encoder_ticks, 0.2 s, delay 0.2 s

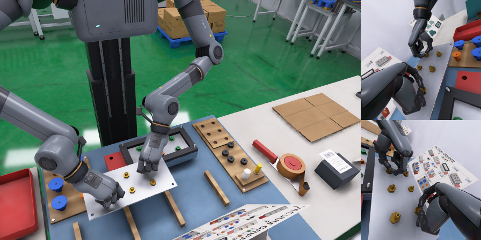R joints 38 67 -77 104 51 -17 17, 532 -189 124, 3 8 -100, 71 70 7, 0, tips 16 36 108, 25 55 110, 6 45 63, -14 43 56. L joints 22 30 -65 102 10 -48 38, 473 -46 124, 4 -8 -100, -76 64 -8, 0, tips 16 -36 108, 25 -56 109, 6 -45 63, -13 -42 57. Torso joints 859. Base. Camera 937 -230 821, -62 39 -68, 46 88 9
2482,2806,1175,3227,2630,1851,2242,0,16,36,108,25,55,110,6,45,63,-14,43,56,2301,2386,1314,3214,2163,1507,2476,0,16,-36,108,25,-56,109,6,-45,63,-13,-42,57,859,0,0,2048

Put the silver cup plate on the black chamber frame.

2343,2755,1275,3316,2403,1757,2371,0,22,63,90,23,30,88,6,45,63,-13,43,56,2201,2517,1325,3349,2122,1531,2485,0,22,-62,90,23,-32,87,6,-45,63,-13,-43,57,859,0,0,2048
